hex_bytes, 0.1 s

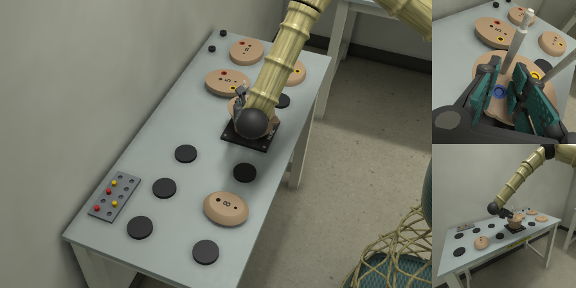R 91 998 1093, -3 53 85, 100 -1 4, 21. Base. Camera 1932, 0 73 68, 100 0 0

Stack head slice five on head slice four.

8377FD78D800800800D0D800800800
